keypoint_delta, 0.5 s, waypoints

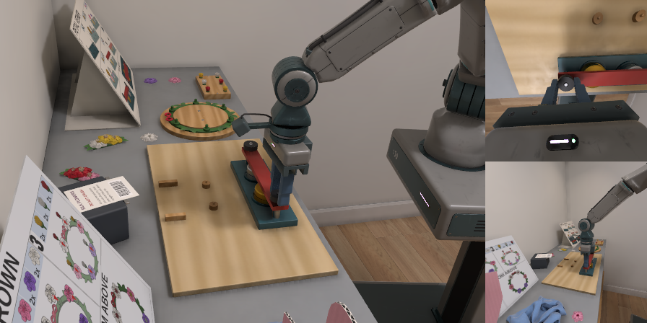R 105 504 757, 0 100 0, -29 0 96, 31. Camera 586, 3 50 86, 100 -7 0

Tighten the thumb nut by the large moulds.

R499499501506499491493499510
